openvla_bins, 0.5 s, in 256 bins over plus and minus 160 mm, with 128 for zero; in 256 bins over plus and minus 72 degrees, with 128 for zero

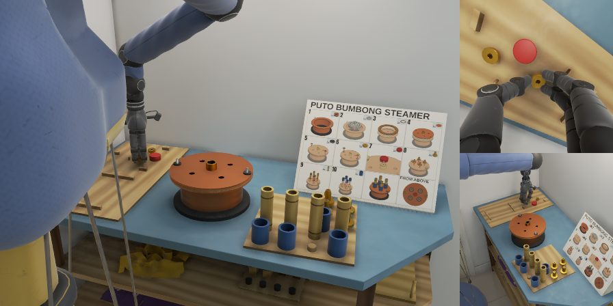R -323 9 1614, 0 92 40, 18 40 -90, 16, tips 0 -20 176, 15 19 178, -15 19 178. Base. Camera 696, 0 -92 -40

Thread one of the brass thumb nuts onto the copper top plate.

177 95 71 128 101 116 2 128 127 128 128 128 128 128 128 128 128 128 128
